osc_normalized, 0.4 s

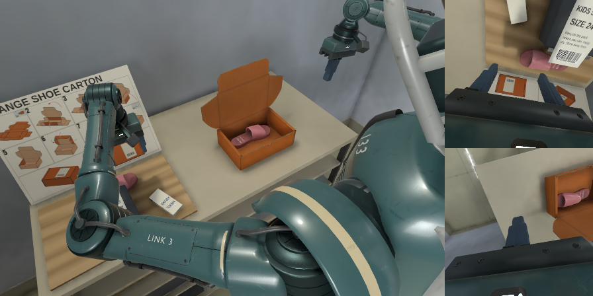R 486 -300 196, 0 18 -98, 1 98 18, 0. L 568 359 137, 10 1 -100, -2 100 1, 80. Base. Camera -15 362 696, 60 -31 -73, -50 -86 -4

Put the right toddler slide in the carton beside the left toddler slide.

[0.000, 0.000, 0.000, 0.000, 0.000, 0.000, 1.00, 0.035, 0.361, -0.045, 0.001, 0.017, 0.013, -0.45, 0.000, 0.000, 0.000]
